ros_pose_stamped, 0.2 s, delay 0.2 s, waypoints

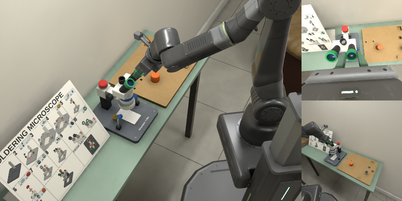R 256 432 267, 30 40 -87, 80 -60 0, 35. Base. Camera -688 505 1236, 63 -8 -77, -13 -99 -1
pose: {position: {x: 0.2558, y: 0.4319, z: 0.2674}, orientation: {x: -0.864, y: -0.431, z: -0.233, w: 0.115}}
gripper: {position: 0.0347}
base: {forward: 0.0000, left: 0.0000, turn_left: 0.000}

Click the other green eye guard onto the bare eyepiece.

pose: {position: {x: 0.2578, y: 0.4339, z: 0.2601}, orientation: {x: -0.864, y: -0.431, z: -0.232, w: 0.114}}
gripper: {position: 0.0248}
base: {forward: -0.0005, left: 0.0000, turn_left: 0.000}
